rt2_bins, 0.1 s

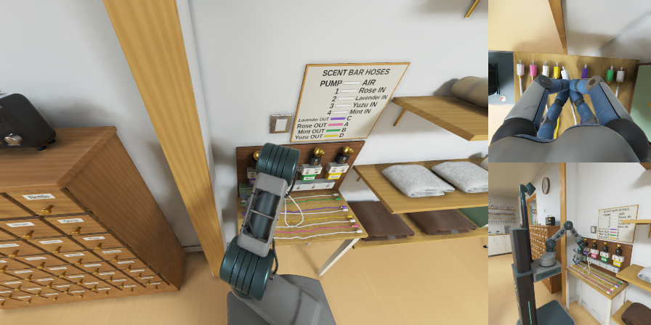R 479 65 50, -1 35 -94, 74 -63 -25, 3, tips 0 -11 157, 10 0 157, 0 11 157, -12 0 157. Base. Camera 23 154 810, 75 -8 -66, -11 -99 0

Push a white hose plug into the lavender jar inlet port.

0 128 127 127 127 128 139 210 128 129 127 128 128 128 128 130 128 126 128 128 128 128 128
